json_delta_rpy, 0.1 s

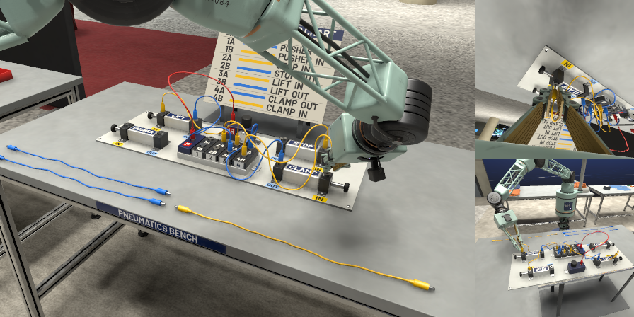R 975 -615 97, 62 36 -70, -50 87 0, 12. Camera 128 -725 567, 80 34 -49, 41 -91 3

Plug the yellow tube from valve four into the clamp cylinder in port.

{"arm": {"position": {"x": 0.0, "y": 0.0, "z": -1.5}, "grip": 0.00}}
